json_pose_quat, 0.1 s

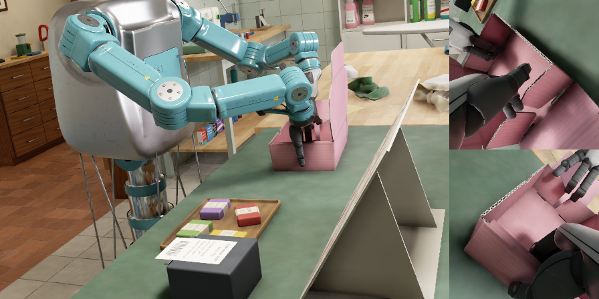R 527 -91 27, 1 -13 -99, -7 99 -13, 4, tips 16 39 123, 21 57 123, 5 58 122. L 507 170 64, 23 23 -95, -12 97 20, 0, tips 64 -96 80, 23 -80 105, 5 -85 112. Base. Camera 933 -1423 501, -40 87 -29, 92 38 -13
{"right": {"position": [0.527, -0.091, 0.027], "rotation": [0.005, -0.035, 0.997, -0.067], "gripper": 0.004, "thumb": [0.016, 0.039, 0.123], "index": [0.021, 0.057, 0.123], "middle": [0.005, 0.058, 0.122]}, "left": {"position": [0.507, 0.170, 0.064], "rotation": [0.120, -0.050, 0.985, 0.110], "gripper": 0.000, "thumb": [0.064, -0.096, 0.080], "index": [0.023, -0.080, 0.105], "middle": [0.005, -0.085, 0.112]}, "base": [0.000, 0.000, 0.000]}

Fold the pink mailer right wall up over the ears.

{"right": {"position": [0.528, -0.093, 0.024], "rotation": [0.000, -0.035, 0.999, -0.037], "gripper": 0.000, "thumb": [0.018, 0.060, 0.114], "index": [0.020, 0.045, 0.119], "middle": [0.005, 0.054, 0.121]}, "left": {"position": [0.505, 0.174, 0.052], "rotation": [0.113, -0.045, 0.984, 0.127], "index": [0.027, -0.082, 0.107], "middle": [0.003, -0.087, 0.113]}}
